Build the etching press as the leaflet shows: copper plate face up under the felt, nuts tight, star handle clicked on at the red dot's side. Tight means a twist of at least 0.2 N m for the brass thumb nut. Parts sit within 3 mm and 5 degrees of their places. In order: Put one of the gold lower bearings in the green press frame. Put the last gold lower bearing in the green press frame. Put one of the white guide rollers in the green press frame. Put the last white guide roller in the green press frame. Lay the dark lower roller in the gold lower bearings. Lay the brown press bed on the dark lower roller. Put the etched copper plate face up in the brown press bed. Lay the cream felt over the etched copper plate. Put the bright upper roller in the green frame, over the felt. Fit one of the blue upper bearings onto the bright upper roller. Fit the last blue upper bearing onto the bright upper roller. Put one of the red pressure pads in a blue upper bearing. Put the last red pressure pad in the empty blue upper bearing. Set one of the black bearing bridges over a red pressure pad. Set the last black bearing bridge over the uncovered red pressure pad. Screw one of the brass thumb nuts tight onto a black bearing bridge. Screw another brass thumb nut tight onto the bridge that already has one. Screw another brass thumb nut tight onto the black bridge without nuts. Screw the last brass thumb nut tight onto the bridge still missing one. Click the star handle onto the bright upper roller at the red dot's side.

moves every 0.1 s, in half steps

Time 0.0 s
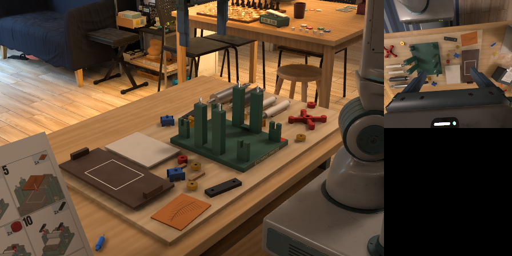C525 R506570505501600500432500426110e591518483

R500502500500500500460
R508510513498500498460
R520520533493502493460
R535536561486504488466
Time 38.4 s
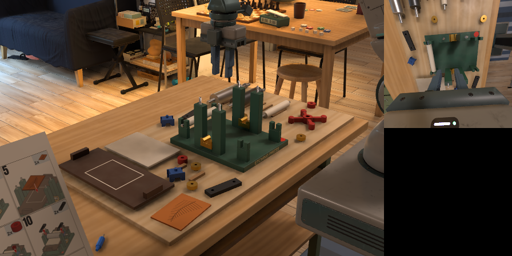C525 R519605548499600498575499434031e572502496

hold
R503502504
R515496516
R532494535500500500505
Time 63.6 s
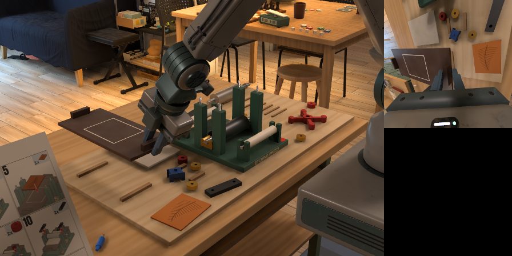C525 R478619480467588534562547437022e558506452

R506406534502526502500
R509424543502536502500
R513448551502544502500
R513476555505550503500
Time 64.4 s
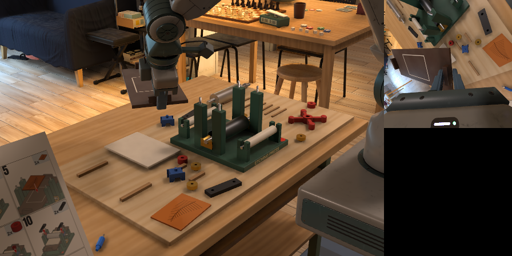C525 R483603499493588546515547413022e559505456

R515502554504550501500e468520493
R515502554504550501500
R515502552504550499500
R515502552504550499500
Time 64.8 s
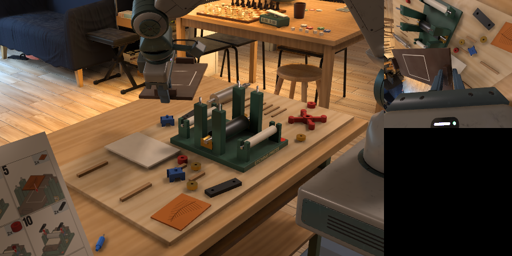C525 R486603509510588546483547413022e552510456

R517502554504550499500
R517502552506550499500
R517502552506550497500
R515502550504548497500
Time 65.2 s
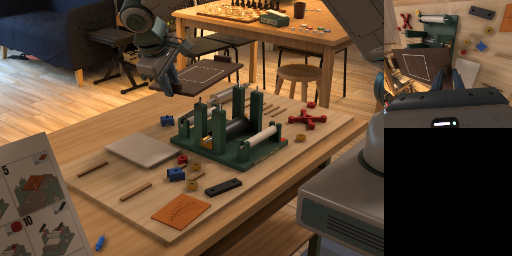C525 R489603520526588540453548426022e544515460

R515502550504548497500
R517502550504550497500
R517502550504550497500
R515502550504550497500
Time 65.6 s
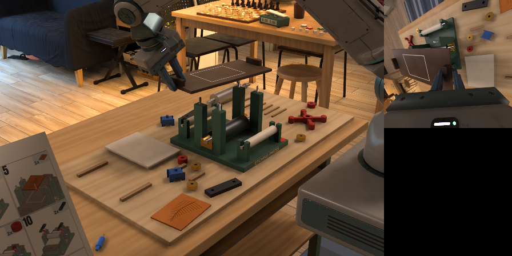C525 R492604529539588528430548447022e536521468

R515502550504550497500
R514504548504550497500
R514504546502548498500
R514502546501548496500
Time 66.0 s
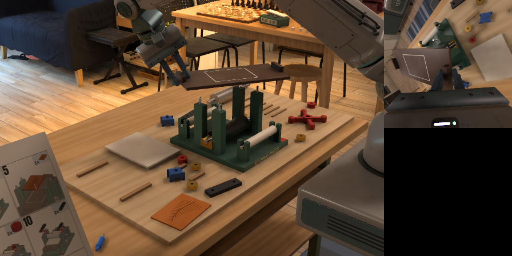C525 R494605539546588513416548475022e531528477

R512500549501550496500
R512502549501550496500
R512502549502550498500
R512502547501550496500
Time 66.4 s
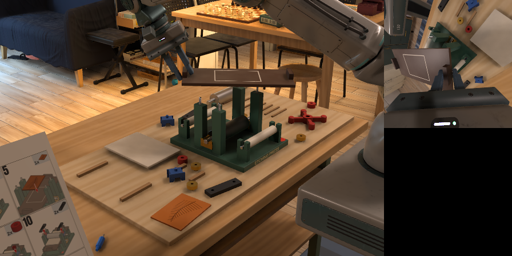C525 R496605549548588496413548507022e528536490

R512502547501550496500
R510504547501550496500
R510502547500548498500
R509504543500544498500
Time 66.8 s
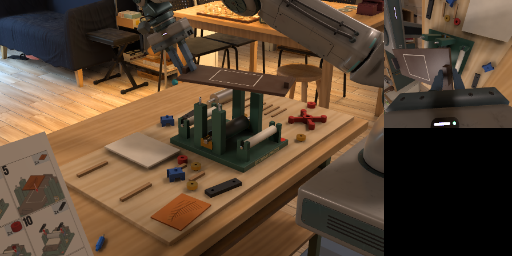C525 R498605558544588480421548538022e528544504

R508506537499540496500
R507510529499534496500
R506514523497526496500
R505520515497516496500
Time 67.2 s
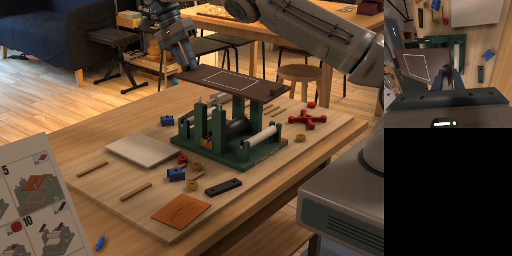C525 R499607564538588471432548555022e530549514

R503524508497508496500
R502516502497504496500
R504506499495502495500
R504500499
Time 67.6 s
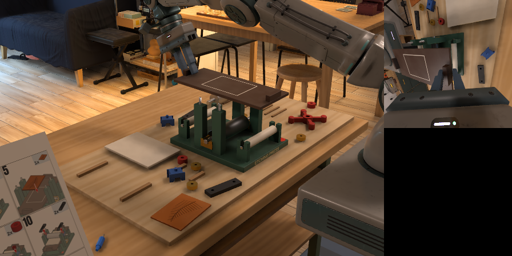C525 R499610566537587468436549559022e530552516

hold
hold
hold
hold
R504498497
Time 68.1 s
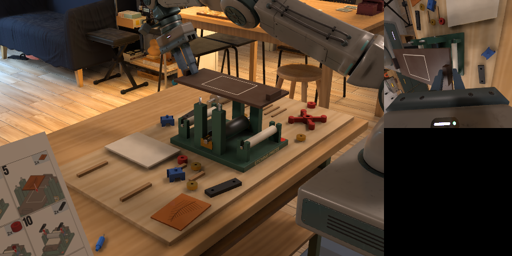C525 R499611566538587467436550559022e530552516

R503498495e499500492
Re497502494
hold
hold
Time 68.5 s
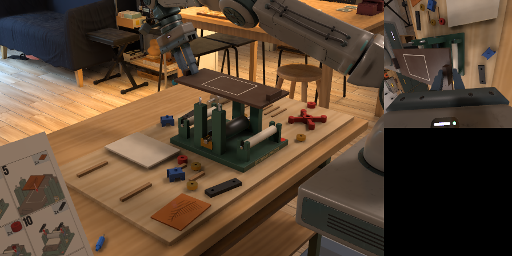C525 R499610566537587467436550559022e530552515

hold
R504520499495500495500
R504544499493500493500
R504564499
